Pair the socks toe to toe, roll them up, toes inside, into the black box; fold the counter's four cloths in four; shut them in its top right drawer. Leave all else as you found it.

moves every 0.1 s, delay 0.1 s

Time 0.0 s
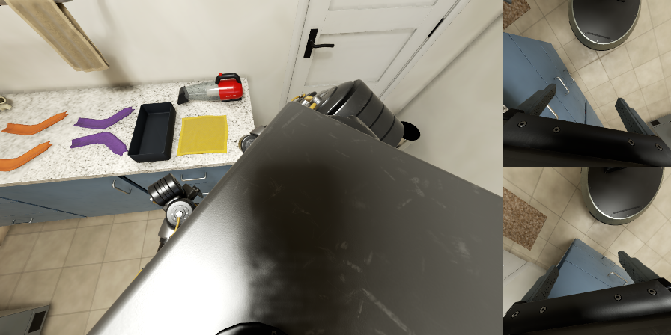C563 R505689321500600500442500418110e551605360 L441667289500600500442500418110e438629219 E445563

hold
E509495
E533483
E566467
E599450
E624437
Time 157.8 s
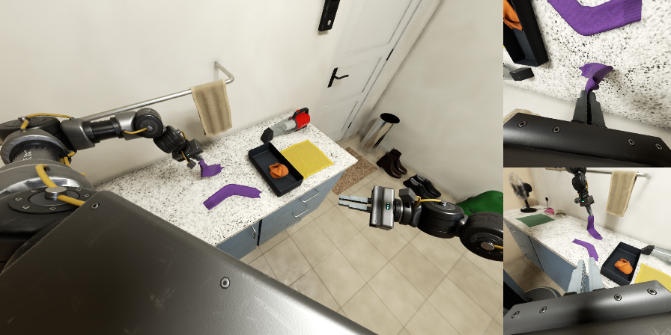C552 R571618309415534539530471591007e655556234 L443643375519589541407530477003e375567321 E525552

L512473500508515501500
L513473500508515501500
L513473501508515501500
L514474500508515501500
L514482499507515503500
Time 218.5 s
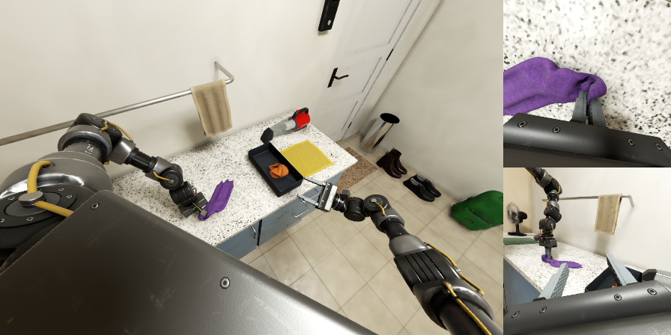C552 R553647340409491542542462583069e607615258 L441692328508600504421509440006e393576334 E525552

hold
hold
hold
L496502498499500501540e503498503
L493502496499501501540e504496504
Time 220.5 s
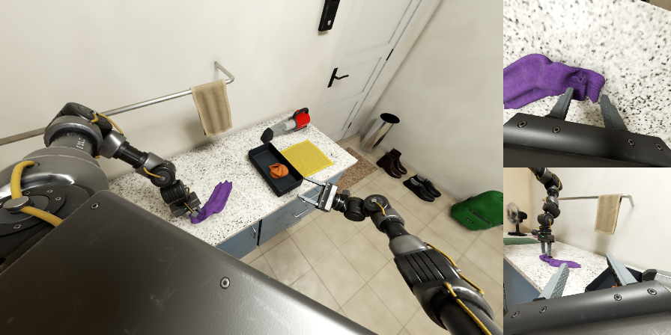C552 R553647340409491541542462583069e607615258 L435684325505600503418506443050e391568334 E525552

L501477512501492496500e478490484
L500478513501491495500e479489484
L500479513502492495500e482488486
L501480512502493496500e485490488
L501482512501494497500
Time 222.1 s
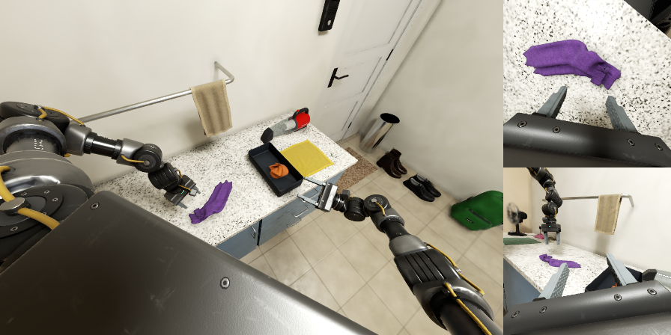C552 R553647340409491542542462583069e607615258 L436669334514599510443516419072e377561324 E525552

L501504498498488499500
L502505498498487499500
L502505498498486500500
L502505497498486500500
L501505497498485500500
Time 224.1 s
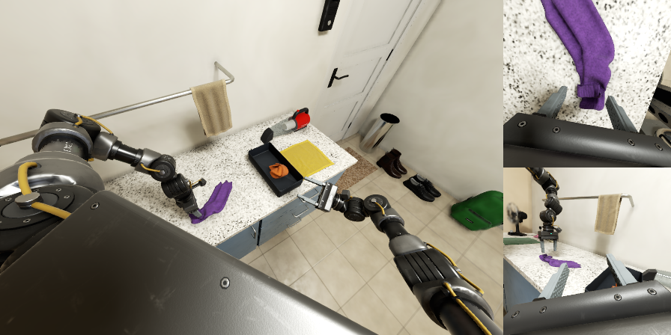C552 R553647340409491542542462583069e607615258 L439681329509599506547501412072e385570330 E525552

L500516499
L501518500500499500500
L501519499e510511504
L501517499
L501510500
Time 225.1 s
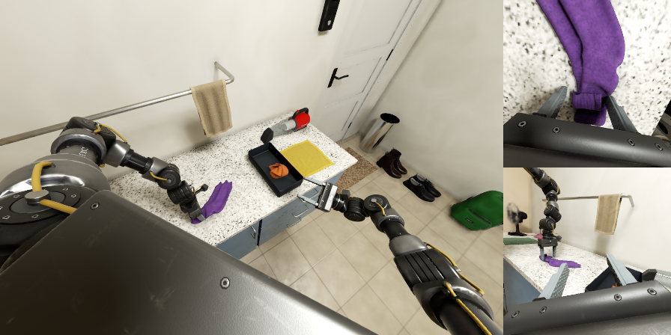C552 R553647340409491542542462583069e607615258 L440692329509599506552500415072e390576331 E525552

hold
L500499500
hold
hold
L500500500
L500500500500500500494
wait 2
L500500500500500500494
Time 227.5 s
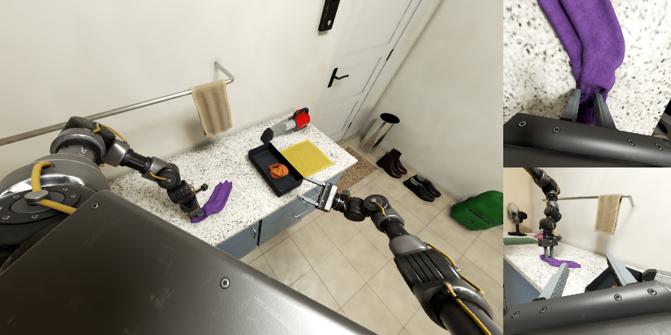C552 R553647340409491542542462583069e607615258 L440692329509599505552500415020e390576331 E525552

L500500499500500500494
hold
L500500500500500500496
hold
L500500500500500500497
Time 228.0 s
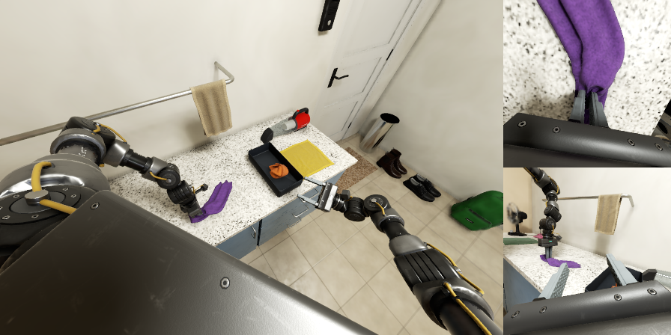C552 R553647340409491542542462583069e607615258 L440692329509599505552500415010e390576331 E525552

hold
hold
hold
L500500500500500500497
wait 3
L498495499
L496490498
L495487497
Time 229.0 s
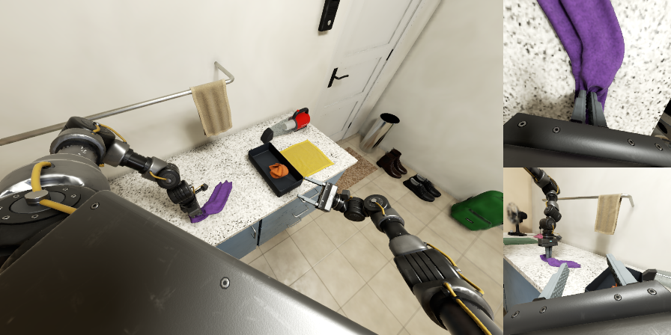C552 R553647340409491542542462583069e607615258 L439690329509599505552500415007e388575330 E525552

L494487497
L491488496
L489489495
L486492493
L484495492
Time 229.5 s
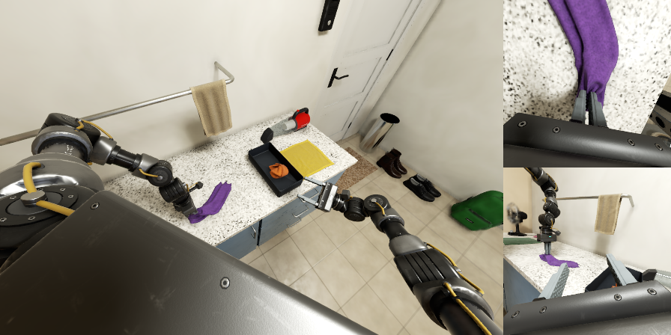C552 R553647340409491542542462583069e607615258 L435684327509599506552500415007e382570326 E525552

L483497492
L483498492
L485500492
L486502493
R500500500 L487503494
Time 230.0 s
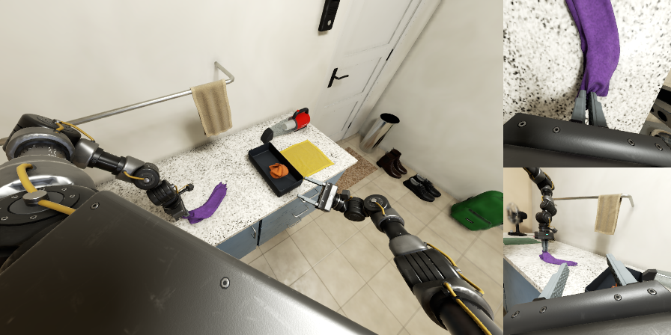C552 R553647340409491541542462583069e607615258 L427683323509599505552500415007e376568321 E525552

L490503495
L493502497
hold
hold
hold
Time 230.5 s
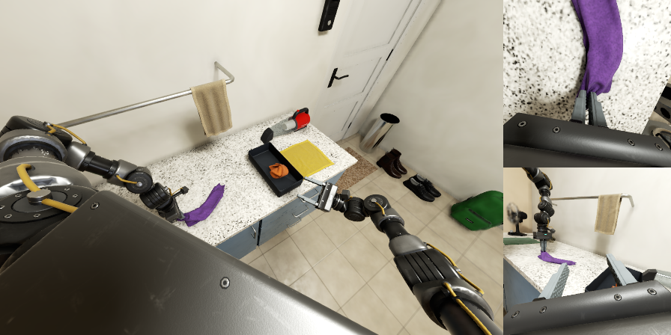C552 R553647340409491542542462583069e607615258 L422684321509599505552500415007e374567319 E525552

hold
L501504498
L501509497
L501512496
L500513496
L501512496
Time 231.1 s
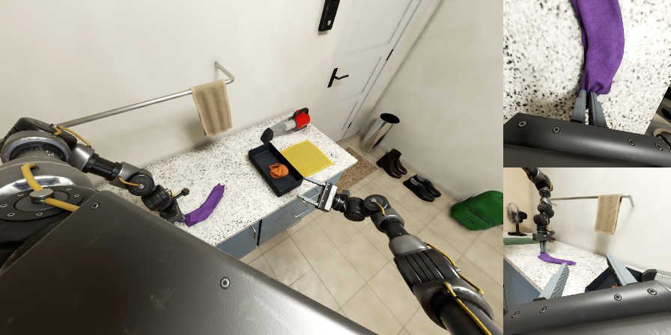C552 R553647340409491542542462583069e607615258 L423687320509599505552500415007e375569320 E525552

L501510497
L500506498
hold
hold
hold
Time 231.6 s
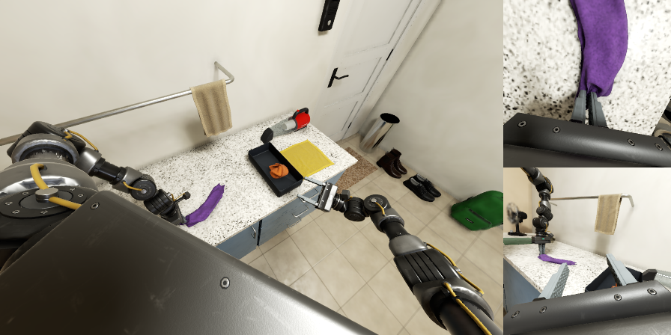C552 R553647340409491542542462583069e607615258 L423692319509599505552500415007e377572320 E525552

L500500500500500500540
L500500500500500500540
L500500500500500500540
L500500500500500500540
L500500500500500500540
L500500500500500500540
L501500500500500500538
hold
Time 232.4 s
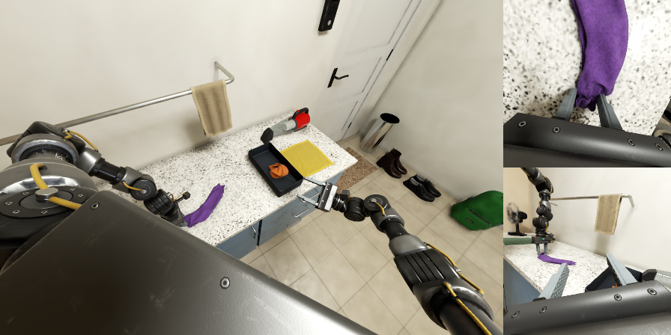C552 R553647340409491542542462583069e607615258 L423692319509599505552500415046e377572320 E525552

hold
hold
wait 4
L499490500500498500500
L499481500500495500500
L499477501500494500500
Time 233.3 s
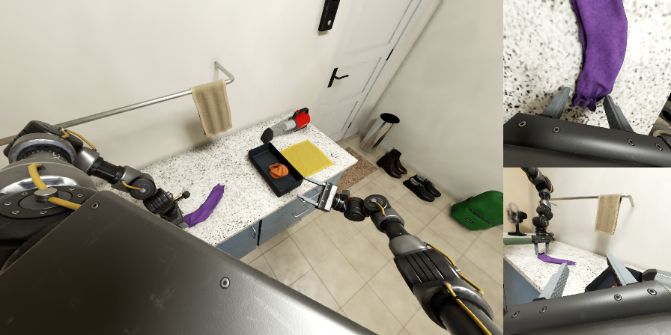C552 R553647340409491542542462583069e607615258 L423689319509599506554500416062e376571320 E525552

L501479502499493500500
L504485506499490500500
L507492510499488499500
L509495512499486499500
L509496512499486499500
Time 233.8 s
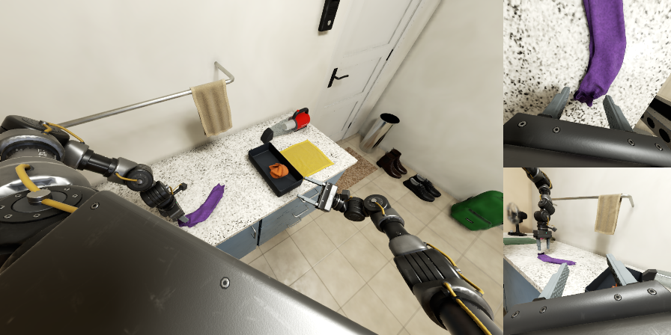C552 R553647340409491542542462583069e607615258 L425681322509599506568498427062e373566318 E525552

L509495512499485500500
L510495513499485500500
L511494514500484499500
L510494514499483499500
L511494515499482499500
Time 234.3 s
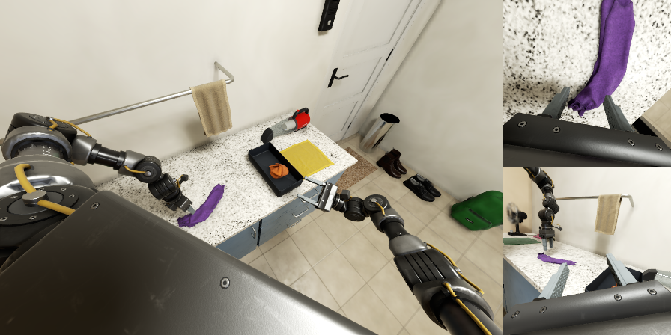C552 R553647340409491542542462583069e607615258 L430678329509599507586496449062e376566322 E525552

L511494515499482500500
L512494515499481500500
L512493516499481499500
L512493517499481499500
L512493517499480499500
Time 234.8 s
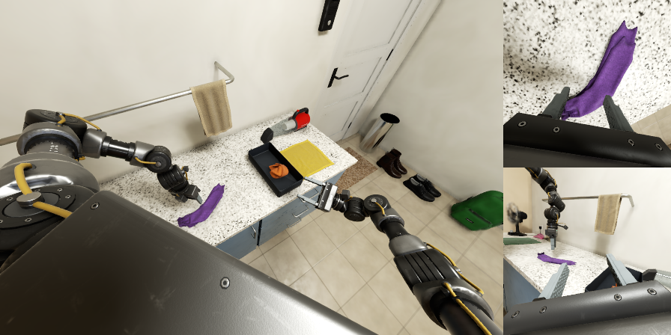C552 R553647340409491542542462583069e607615258 L436675337508599508598494482062e381567326 E525552

L513494516499480499500
L513494516499480499500
L512497515499480500500
L512501514499480500500
L513503513498481499500
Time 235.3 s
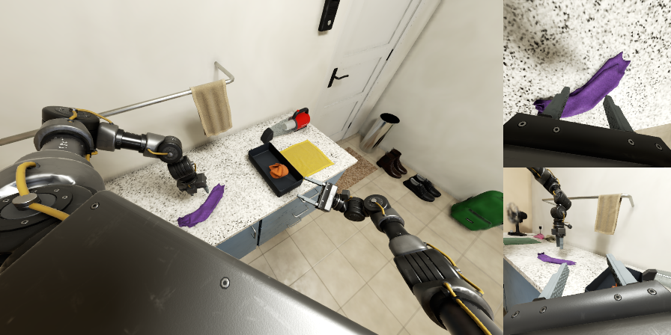C552 R553647340409491542542462583069e607615258 L442673346506599509598492519062e387568332 E525552

L512503512498481499500e516502511
L511503512499481500500
L512502512499482500500
L511502510499483500500
L511502511499483499500
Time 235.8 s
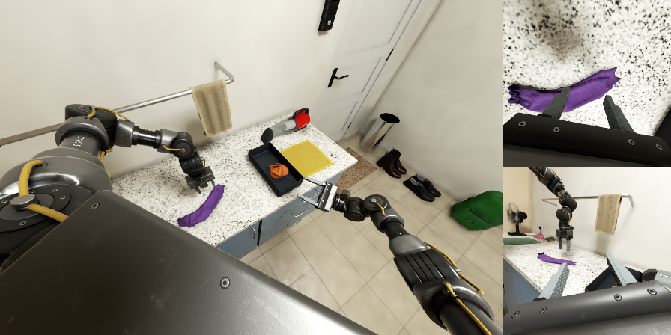C552 R553647340409491542542462583069e607615258 L449674353504600507585492551062e395570337 E525552

L510503510499483499500
L509503510499484500500
L510502510499485500500
L510502510499485500500
L509502509499486500500
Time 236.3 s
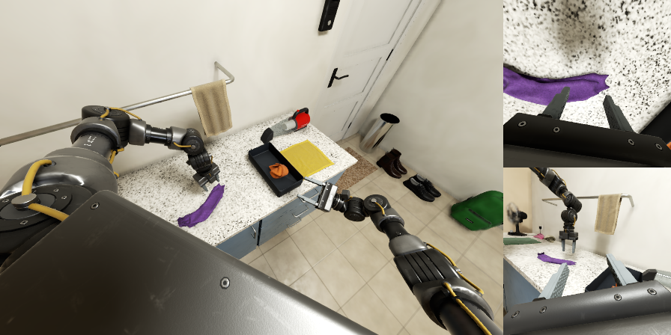C552 R553647340409491542542462583069e607615258 L454676358503600506566493575062e401572340 E525552

L508502508499487499500
L508502508499487499500
L507502508499487500500
L508501508499488500500
L508501507500489500500
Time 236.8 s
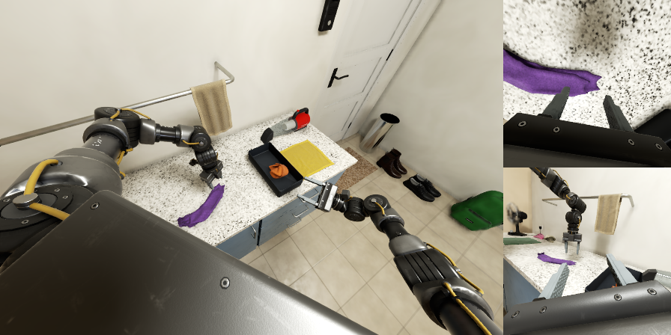C552 R553647340409491542542462583069e607615258 L458677363502600505546494589062e407575342 E525552

L504501504500493500500
hold
hold
hold
hold
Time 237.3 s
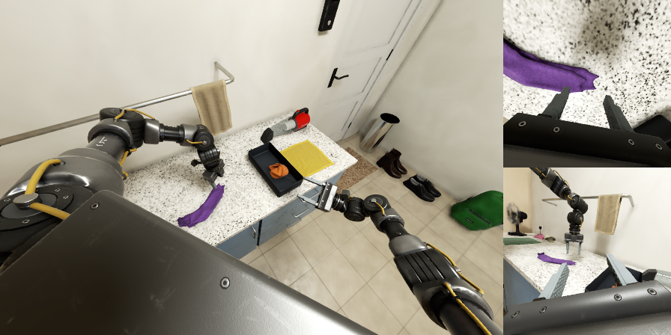C552 R553647340409491542542462583069e607615258 L460677364502600505538495592062e409576343 E525552

L501504500499500500494
L501509499
L500512499498500501500
L499513500498500501494
L500514500498500501500e510505502
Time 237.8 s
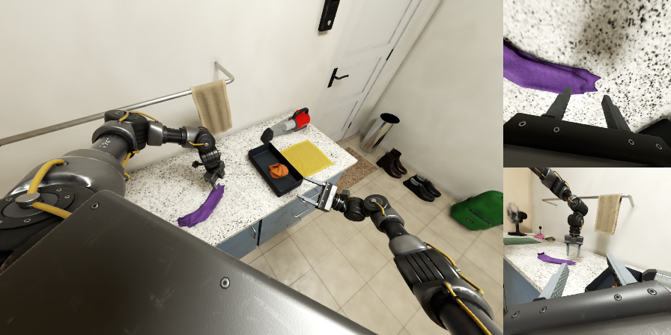C552 R553647340409491542542462583069e607615258 L460682364501600502538497592050e412578343 E525552

L500515499498501501500
L499515499498501502500
L500516498497500501500
L500515499498500501500
L499514500499500501497
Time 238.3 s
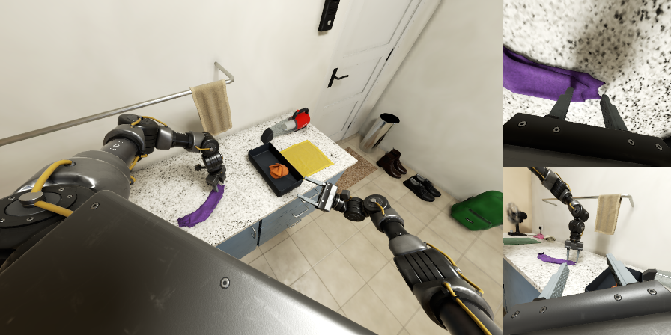C552 R553647340409491542542462583069e607615258 L459689364499600498539502592050e416581344 E525552

L499512500
L500510500500500500500
L501506499
hold
hold
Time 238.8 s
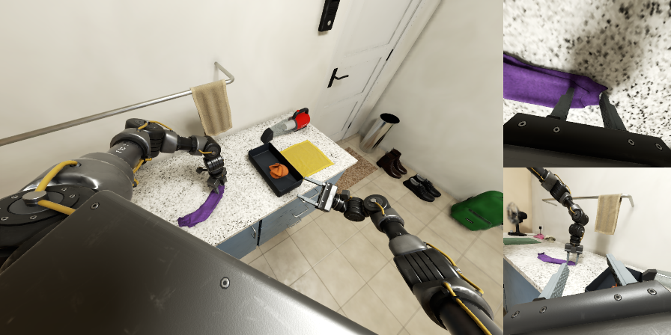C552 R553647340409491542542462583069e607615259 L459694364499600497539503592047e419585343 E525552

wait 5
L499501498500500500497
L498501497
L498501496
L498501496500500500497
L498501495
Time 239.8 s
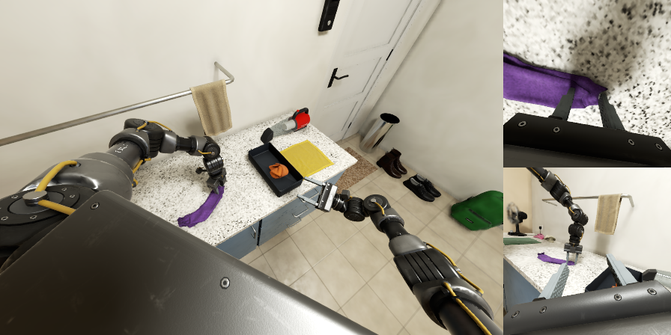C552 R553647340409491542542462583069e607615259 L459694363499600497539503592041e419585343 E525552

L498501495500500500497
L498501495
L498501495500500500497
L497501495
L497501496500500500497
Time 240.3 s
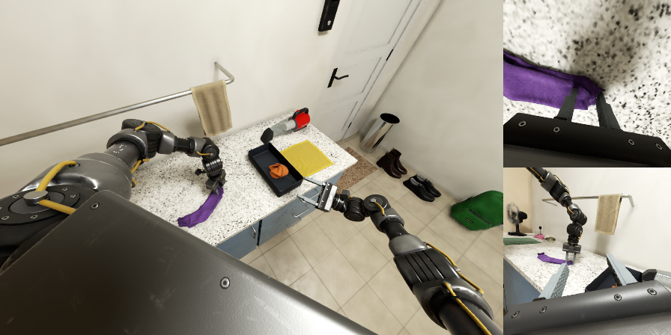C552 R553647340409491542542462583069e607615259 L458694360498600497539503592035e417585343 E525552

hold
L499501499500500500497
hold
L500501500500500500497
hold
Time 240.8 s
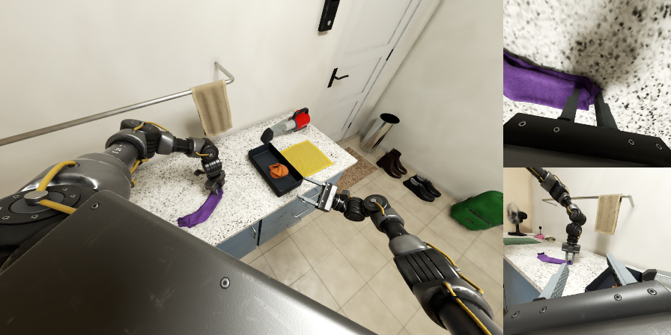C552 R553647340409491542542462583069e607615259 L458694359498600497539504592026e416585342 E525552

L500501501501500500497
hold
L499501500500500500497
hold
L500501501500499500492
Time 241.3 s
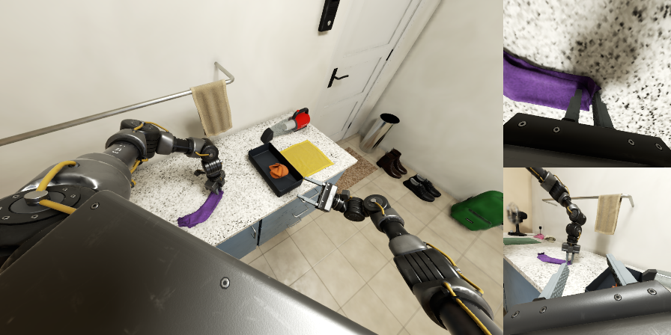C552 R553647340409491542542462583069e607615259 L458694359498600497539504592020e416585342 E525552

L500501500
L500501500501500499495
L499501500
L499501499500500500497
hold
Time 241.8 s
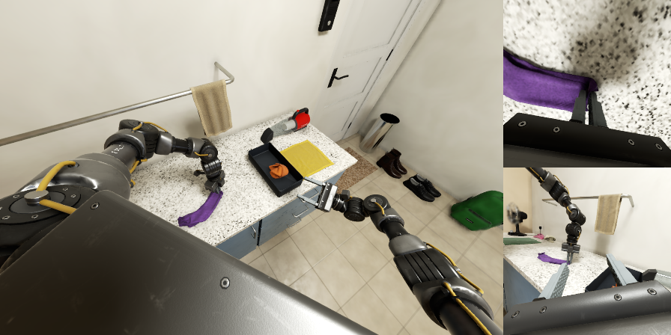C552 R553647340409491542542462583069e607615259 L458694359499600497539503592005e415585342 E525552

hold
L499497499504500498500
L499494497508500497497
L498492497510500496500
L498491496511500495500
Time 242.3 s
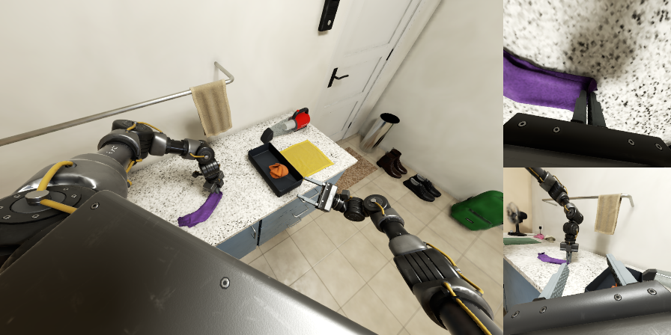C552 R553647340409491541542462583069e607615258 L457692358501600504539496592005e412584341 E525552

L498491496512500494500
L499491496512500494500
L498492494513500494500
L498494493514501494500e475499485
L497495491515501493500e475501483
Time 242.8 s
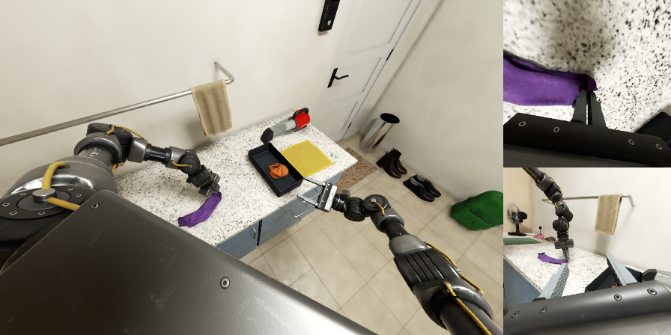C552 R553647340409491541542462583069e607614258 L456688356511596526537472588005e399583335 E525552

L496495491516500493500e475504480
L496496490516500493500e477508478
L496498491516500493500e483513478
L496501490516500493500e489519479
L495502491516500493500
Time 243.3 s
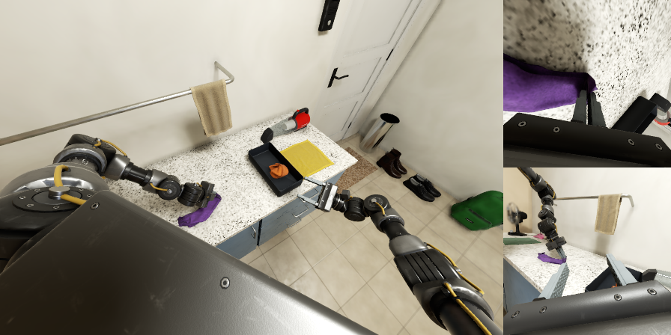C552 R553647340409491542542462583069e607615258 L454686351523582553532442575005e387587323 E525552

L495503491515500493500
L496503492514500494500
L497505493511500496500
L498507494509500497500
L498508495508500497500
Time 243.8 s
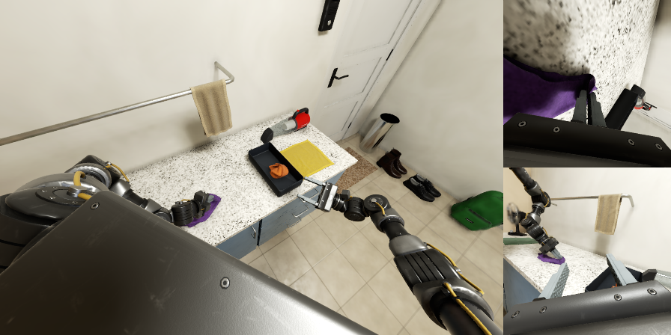C552 R553647340409491541542462583069e607615258 L452688347529568568526426562004e387597316 E525552

L499507495507500497500
L499504497
hold
hold
hold
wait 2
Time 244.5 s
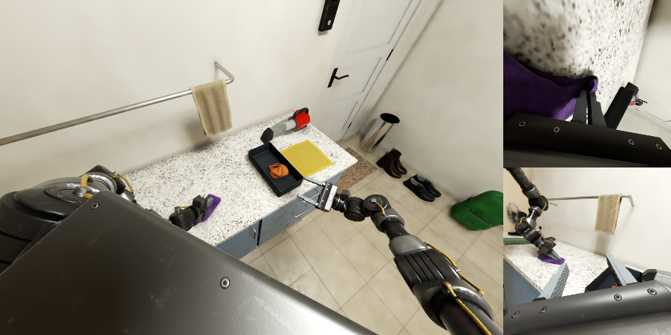C552 R553647340409491542542462583069e607615258 L452690345531562573524421557004e389604312 E525552

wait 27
L500499499500500500512
L500497498
L499497498
L499497499
L499498499
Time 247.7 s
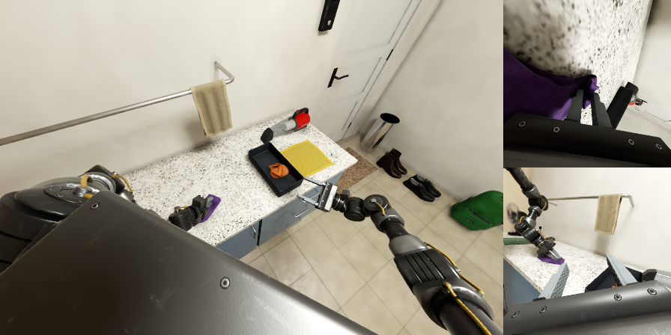C552 R553647340409491542542462583069e607615258 L451689345531562573524421557016e389604312 E525552

hold
hold
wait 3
L498498494
L496495489498500501500
L494493487497500501500
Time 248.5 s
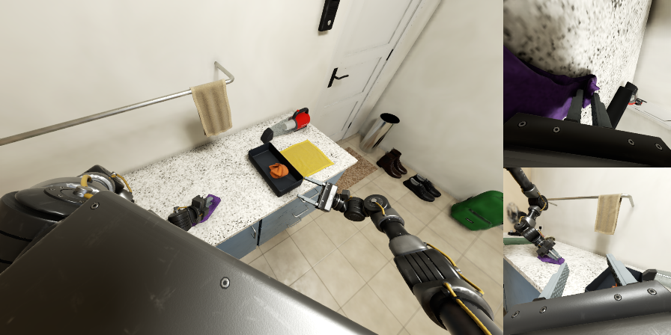C552 R553647340409491542542462583069e607615258 L451689343531562573524421557016e388603311 E525552

L495493488496500501500
L497492493492501503500e493482509
L501490500488501506500
L502487504484500507500
L503487504483500507500
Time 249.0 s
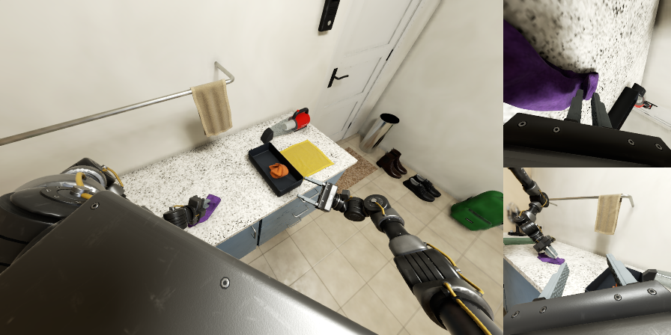C552 R553647340409491542542462583069e607615259 L449684339528572564528430566016e384596314 E525552

L502488504484500507500e498460524
L501491505485500507500
L502495506484500507500
L503498509483500507500
L502500511482500508500
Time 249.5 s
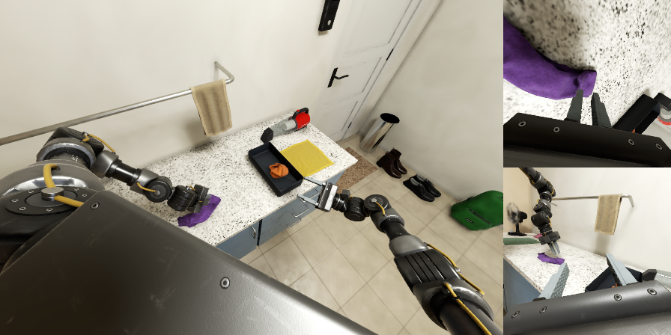C552 R553647340409491542542462583069e607615258 L451679341518589541535455582016e384578325 E525552

L501501511483499508500
L502500510484499508500
L503499508485500508500
L503499508486500507500
L503499507487499506500
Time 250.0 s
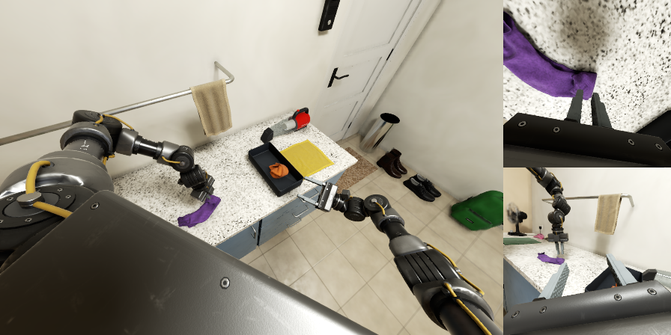C552 R553647340409491542542462583069e607615258 L452679347505599512539487591016e399573339 E525552

L503499506490499504500
hold
L500500500499500501500
hold
hold
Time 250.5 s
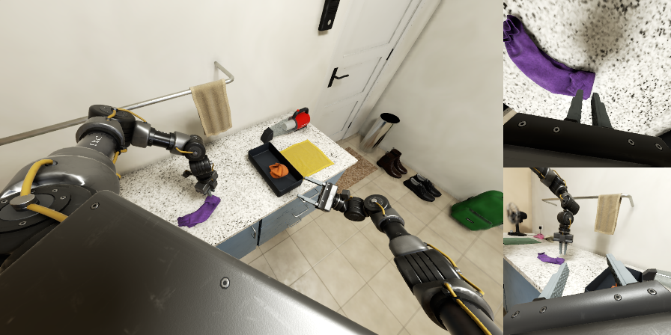C552 R553647340409491542542462583069e607615258 L453679348501600500539500592016e404573341 E525552

L500500500
L500500501500500500523
L500504501498500501500
L500508501497500502500e510502504
L500511501496500502500e513503505
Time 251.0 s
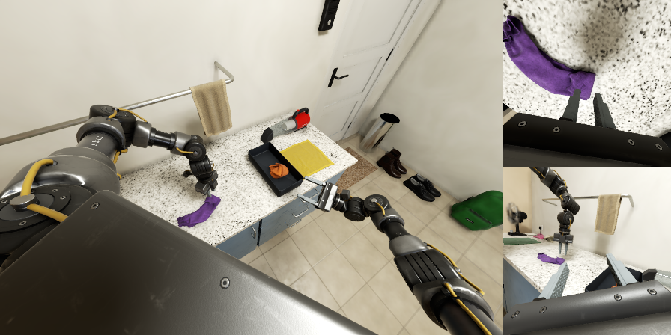C552 R553647340409491542542462583069e607615258 L453680349500600499539501592032e405573342 E525552

L500513501495500502500
L499515501495500502500
L499515501497500502500
L500515501498500501500
L500514500
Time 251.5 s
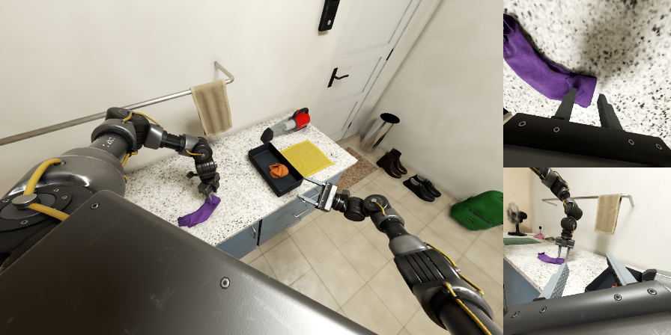C552 R553647340409491542542462583069e607615258 L453687349496600492539509592039e411577343 E525552

L499513500
L500511500
hold
L500502500
hold
